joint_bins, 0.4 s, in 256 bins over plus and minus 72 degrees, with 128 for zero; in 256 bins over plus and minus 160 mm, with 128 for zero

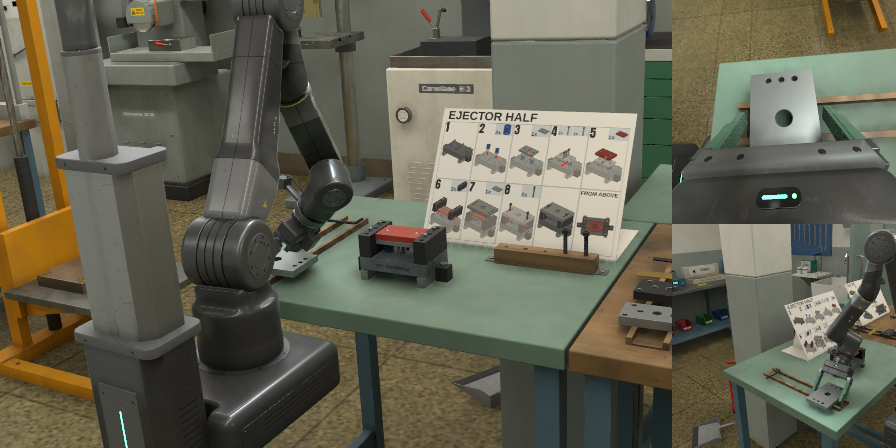R joints -8 36 110 60 50 47, 377 161 30, -4 66 -75, 100 6 0, 110. Torso joints 456. Base. Camera -932 -913 652, 78 54 -31, 55 -83 -8

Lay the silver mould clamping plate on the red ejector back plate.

128 128 128 128 128 128 199 128 128 128 128
